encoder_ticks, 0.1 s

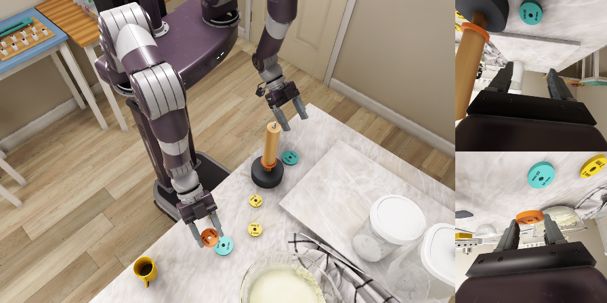R joints 22 44 46 99 0 -53 0, 449 -348 114, 65 -26 -71, 37 93 0, 50. L joints -12 31 52 111 -1 -63 0, 429 108 166, 72 -17 -67, 22 98 -1, 70. Torso joints 904. Base. Camera 697 -547 981, -37 43 -82, 78 63 -2
2302,2548,2573,3171,2044,1441,2046,50,1915,2404,2639,3314,2033,1337,2051,70,904,0,0,2048

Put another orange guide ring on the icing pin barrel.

2246,2471,2572,3236,2033,1449,2052,41,1984,2390,2603,3307,2044,1406,2052,70,904,0,0,2048
